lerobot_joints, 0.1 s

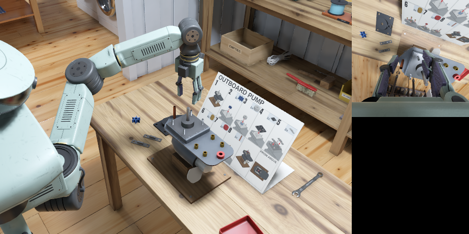R joints -55 111 77 77 72 106 -45, 768 126 295, 1 0 -100, 31 -95 0, 58. Torso joints 615. Base. Camera 112 -639 1008, 48 61 -63, 79 -61 0
{"j1.pos": -54.7, "j2.pos": 110.6, "j3.pos": 77.1, "j4.pos": 77.1, "j5.pos": 72.4, "j6.pos": 106.1, "j7.pos": -45.3, "grip.pos": 48, "t1.pos": 615.5, "forward.pos": 0.0, "left.pos": 0.0, "turn_left.pos": 0.0}

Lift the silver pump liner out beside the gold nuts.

{"j1.pos": -55.8, "j2.pos": 110.0, "j3.pos": 72.9, "j4.pos": 85.4, "j5.pos": 70.4, "j6.pos": 107.3, "j7.pos": -42.8, "grip.pos": 48, "t1.pos": 615.9, "forward.pos": 0.0, "left.pos": 0.2, "turn_left.pos": 0.0}
